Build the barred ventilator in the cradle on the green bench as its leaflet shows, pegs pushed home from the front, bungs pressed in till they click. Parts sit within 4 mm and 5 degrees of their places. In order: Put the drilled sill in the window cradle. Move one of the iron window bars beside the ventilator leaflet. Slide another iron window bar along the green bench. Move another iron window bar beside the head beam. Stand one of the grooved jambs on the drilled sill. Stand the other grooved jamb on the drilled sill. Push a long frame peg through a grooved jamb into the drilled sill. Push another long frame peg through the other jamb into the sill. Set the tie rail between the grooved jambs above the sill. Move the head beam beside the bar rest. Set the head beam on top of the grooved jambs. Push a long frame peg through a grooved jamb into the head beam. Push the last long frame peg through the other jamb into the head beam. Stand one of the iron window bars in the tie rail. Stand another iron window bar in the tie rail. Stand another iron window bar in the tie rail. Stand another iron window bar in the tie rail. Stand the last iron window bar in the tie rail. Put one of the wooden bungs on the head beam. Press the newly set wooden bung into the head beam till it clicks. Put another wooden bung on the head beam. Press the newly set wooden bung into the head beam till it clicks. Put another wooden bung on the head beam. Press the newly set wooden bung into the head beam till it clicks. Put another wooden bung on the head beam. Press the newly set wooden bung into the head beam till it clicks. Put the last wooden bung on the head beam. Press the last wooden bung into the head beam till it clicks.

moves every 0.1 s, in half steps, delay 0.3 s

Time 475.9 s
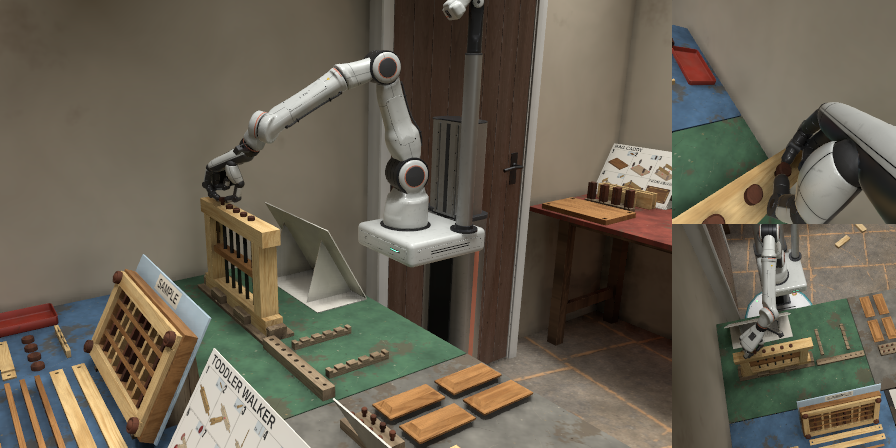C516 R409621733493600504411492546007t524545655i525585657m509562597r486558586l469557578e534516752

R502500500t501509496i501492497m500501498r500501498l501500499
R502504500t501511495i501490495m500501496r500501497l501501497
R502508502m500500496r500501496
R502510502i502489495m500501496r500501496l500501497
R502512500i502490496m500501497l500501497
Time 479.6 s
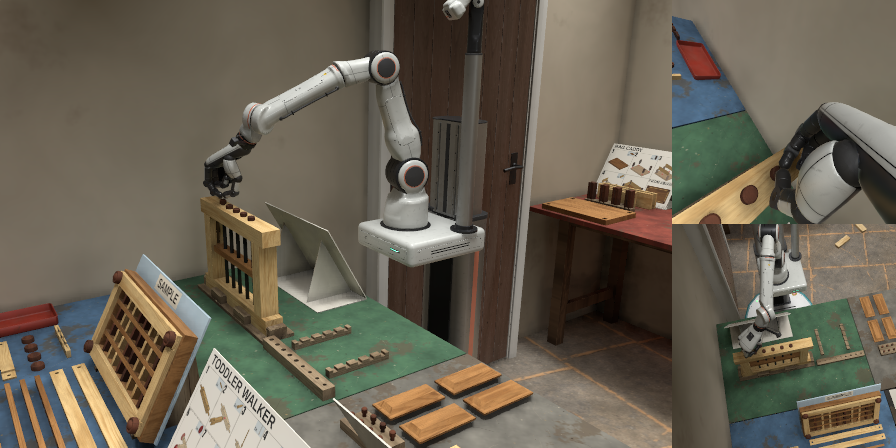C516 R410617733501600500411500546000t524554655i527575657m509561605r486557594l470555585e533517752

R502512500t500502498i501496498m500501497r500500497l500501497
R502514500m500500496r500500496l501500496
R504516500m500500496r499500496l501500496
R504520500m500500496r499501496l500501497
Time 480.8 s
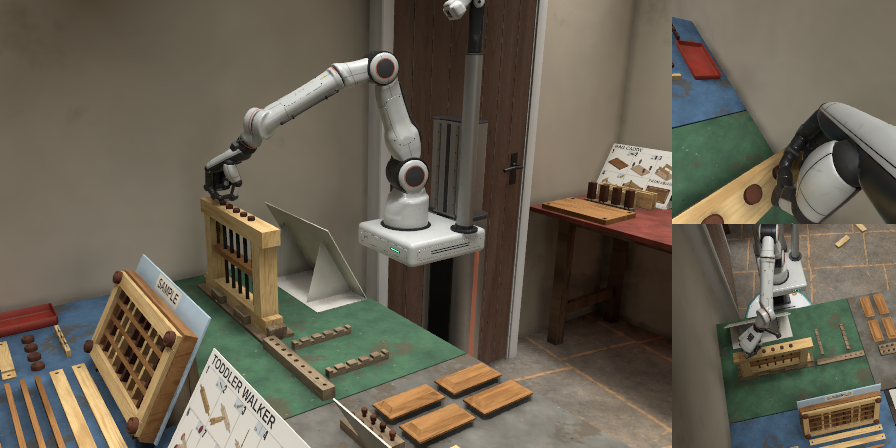C516 R409621733499600500411500546000t524557653i527572654m509562594r486559584l470558576e532517752

R504500500t500490513i498509511m500499506r500499505l501499502
R504480500t498469521i496530519r500499506l501497508
R504458500t497462520i495539519m499500511r500498511l501498506
R511444509504500500500t499465511i497532510m499501509r500499508l500499503
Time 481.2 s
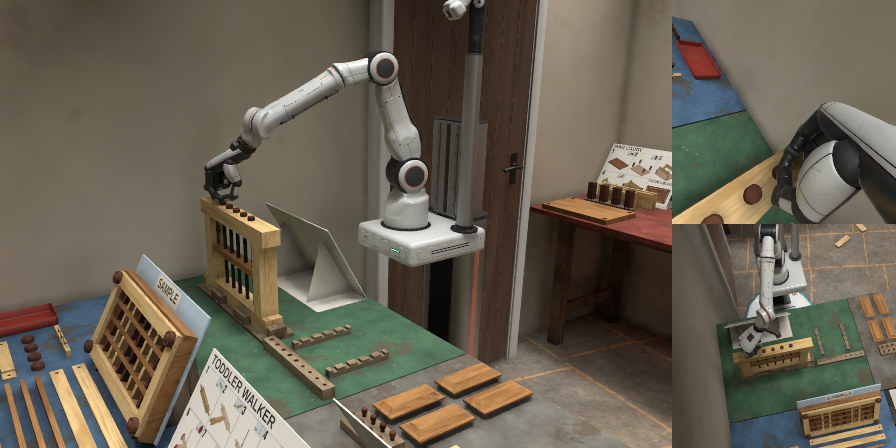C516 R409620733500600500411500546000t524557654i527573656m509563591r486559581l469559573e532517752

R520426521507500505500t499487502i498517504r500500505l500500502
R534426534513500508500i499506501m500500503l500500502
R545434544517500510500t499499501l500500502
R549440548519500510500t500499500l500500503
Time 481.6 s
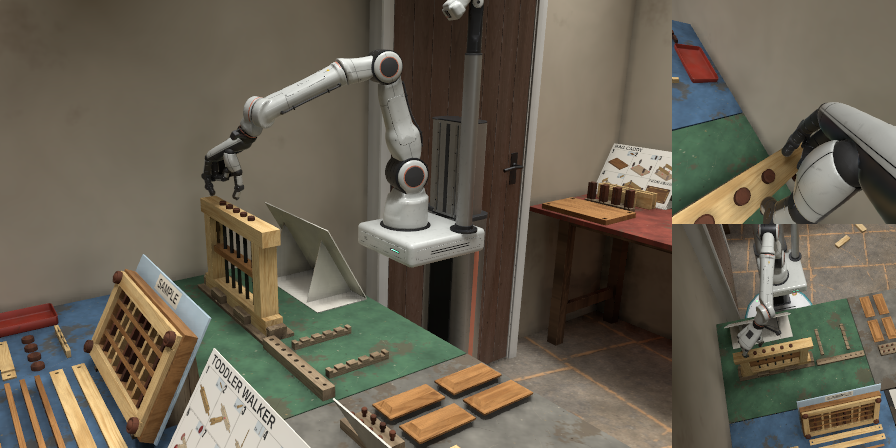C516 R410610734499600502411498546049t522517676i522614677m509562604r486557593l470556580e536516753

R546446550519500510500t500499500
R539456545515500508500l501500502
R532464536513500506500
R521476523510500503500
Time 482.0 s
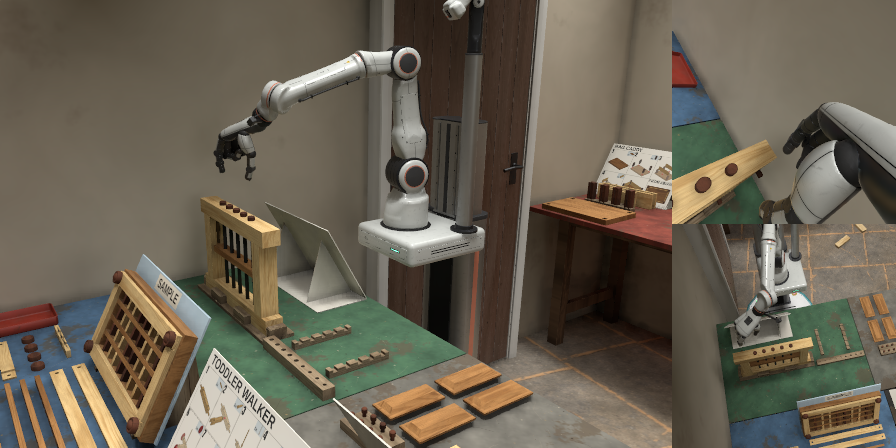C516 R419596744491599514412485545052t521516677i521617678m509562606r486557593l469556584e550513757

R509490509
hold
hold
hold
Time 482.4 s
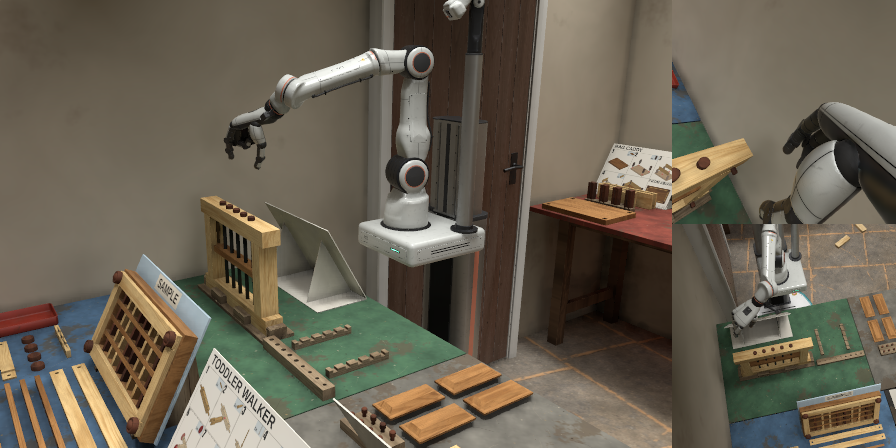C516 R425589751486597522413477543052t521516676i521617678m509562606r486557593l470556585e561513761

hold
hold
hold
hold
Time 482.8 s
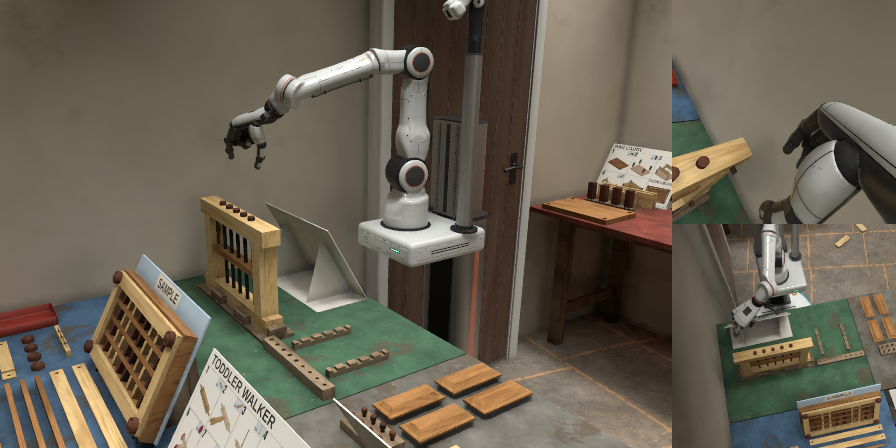C516 R425589751487597522412478543052t521516676i521617678m509562606r486557593l470556585e560513761

hold
hold
hold
hold
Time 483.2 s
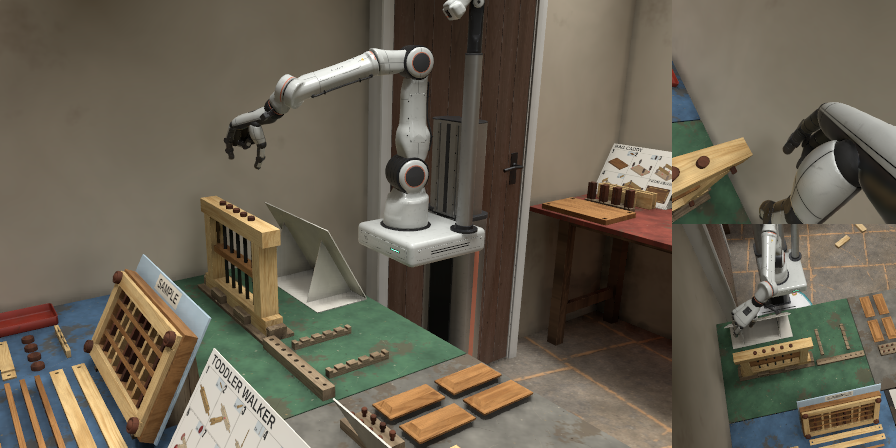C516 R425589751487597522412478543052t521516676i521617678m509562606r486557593l470556585e560513761

hold
hold
hold
hold
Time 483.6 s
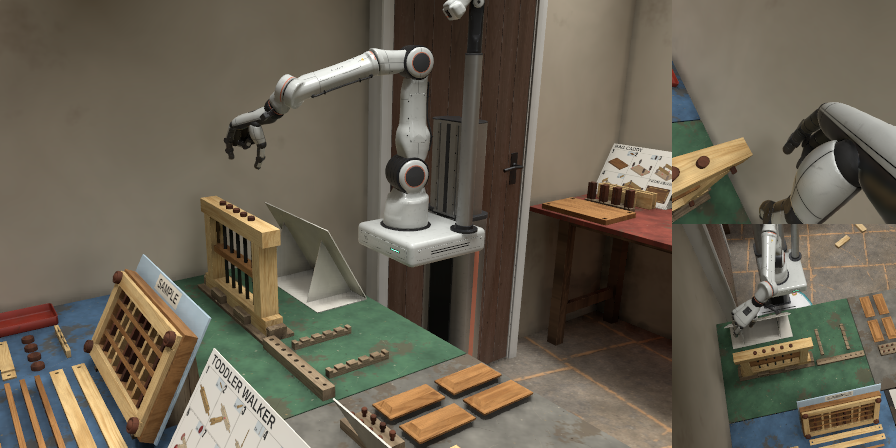C516 R425589751487597522412478543052t521516676i521617678m509562606r486557593l470556585e560513761

done
